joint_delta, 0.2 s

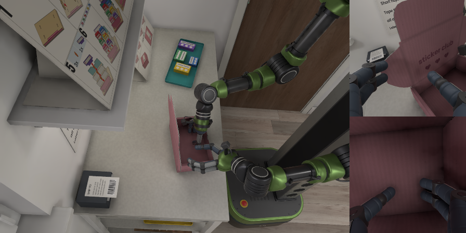R joints -15 7 83 37 -76 94, 516 -41 821, 14 -2 -99, 6 -100 3, 40, tips 0 -29 145, 12 28 146, -12 28 147. L joints 8 -11 107 61 -78 12, 550 127 985, 88 -36 -32, -46 -84 -30, 65, tips 0 41 145, 12 -40 146, -12 -40 147. Torso joints 709. Base. Camera 711 508 1823, -10 -55 -83, -99 8 7

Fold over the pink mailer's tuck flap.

R502499478507517481513t500492502i500500500m500510504 L532536476514420386501t500500500i500500500m500500500 T499
